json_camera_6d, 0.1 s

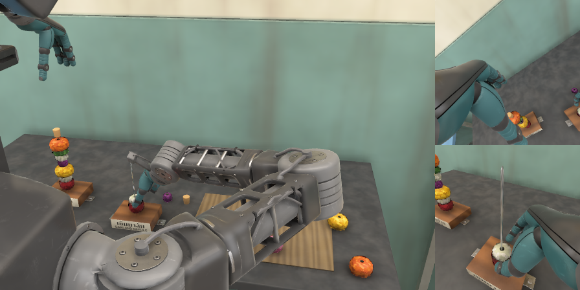R -207 135 1105, -49 78 40, 3 -44 90, 28, tips 15 17 124, 15 76 126, 7 44 68, -10 41 61. L -368 -177 968, 1 90 44, -21 44 -88, 96, tips 15 12 123, 21 -106 124, 4 -106 125, -13 -107 122. Base. Camera 681, -1 -90 -44
{"right": {"position": [-0.207, 0.135, 1.105], "rotation": [-0.873, -0.448, -0.193, 0.031, -0.445, 0.895], "gripper": 0.028, "thumb": [0.015, 0.017, 0.124], "index": [0.015, 0.076, 0.126], "middle": [0.007, 0.044, 0.068], "ring": [-0.010, 0.041, 0.061]}, "left": {"position": [-0.368, -0.177, 0.968], "rotation": [0.978, 0.081, -0.191, -0.207, 0.437, -0.875], "gripper": 0.096, "thumb": [0.015, 0.012, 0.123], "index": [0.021, -0.106, 0.124], "middle": [0.004, -0.106, 0.125], "ring": [-0.013, -0.107, 0.122]}, "base": [0.000, 0.000, 0.000]}

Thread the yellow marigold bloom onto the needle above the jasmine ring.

{"right": {"position": [-0.185, 0.125, 1.099], "rotation": [-0.873, -0.447, -0.193, 0.029, -0.445, 0.895], "gripper": 0.040, "thumb": [0.015, 0.009, 0.124], "index": [0.015, 0.085, 0.125], "middle": [0.007, 0.044, 0.073], "ring": [-0.010, 0.040, 0.065]}, "left": {"position": [-0.368, -0.177, 0.968], "rotation": [0.978, 0.081, -0.191, -0.207, 0.437, -0.875], "gripper": 0.096, "thumb": [0.015, 0.012, 0.123], "index": [0.021, -0.106, 0.124], "middle": [0.004, -0.106, 0.125], "ring": [-0.013, -0.107, 0.122]}, "base": [0.000, 0.000, 0.000]}
